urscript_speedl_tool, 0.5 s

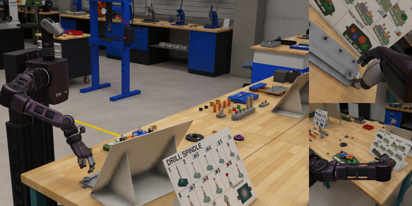R -271 745 1515, 0 100 0, 76 0 -65, 42, tips 13 12 104, 20 67 105, 5 67 105, -8 34 55, -18 33 50. Base. Camera 1671, 0 29 96, 100 -2 0

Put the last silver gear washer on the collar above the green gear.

speedl(in_tool([-0.002, 0.000, 0.016, 0.01, 0.01, 0.00]), a=5)
rq_move(121)
set_thumb([0.000, 0.000, 0.000])
set_index([0.000, 0.000, 0.000])
set_middle([0.000, 0.000, 0.000])
set_ring([0.000, 0.000, 0.000])
set_little([0.000, 0.000, 0.000])
set_base([0.000, 0.000, 0.000])
